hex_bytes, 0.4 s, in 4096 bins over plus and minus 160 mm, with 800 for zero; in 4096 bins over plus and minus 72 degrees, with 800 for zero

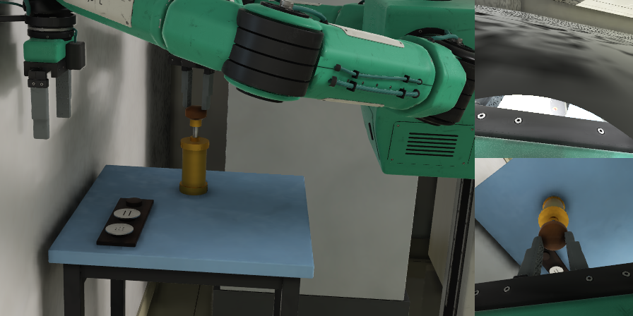R -66 367 1556, -2 100 -1, 92 1 -38, 31. L -254 296 1110, 0 100 0, 4 0 100, 110. Camera 557, 1 30 96, 100 -4 0

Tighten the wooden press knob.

7FA7FB818806808BA4B9A7FF7FE800800800800000
